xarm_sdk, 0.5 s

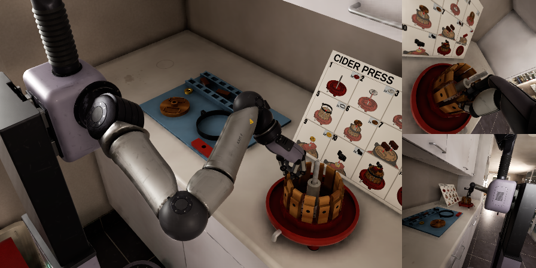R 363 -415 136, 2 -1 -100, 39 -92 2, 4, tips 12 29 104, 20 44 106, 5 47 105, -9 36 47. Base. Camera -233 -891 868, 46 63 -63, 78 -63 -7
arm.set_servo_cartesian([362.9, -415.3, 136.0, 178.9, -0.8, 23.0])
arm.set_gripper_position(38)
arm.move_thumb(12.4, 29.5, 104.3)
arm.move_index(20.4, 44.5, 105.7)
arm.move_middle(5.4, 46.8, 105.0)
arm.move_ring(-8.8, 36.0, 47.3)
base.move(0.0, 0.0, 0.0)

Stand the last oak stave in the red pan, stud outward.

arm.set_servo_cartesian([364.3, -414.4, 121.1, 178.6, -0.1, 23.0])
arm.set_gripper_position(72)
arm.move_thumb(12.6, 27.1, 104.3)
arm.move_index(20.8, 46.7, 105.7)
arm.move_middle(5.7, 49.0, 104.9)
arm.move_ring(-8.8, 35.6, 48.1)
base.move(0.1, -0.2, 0.0)
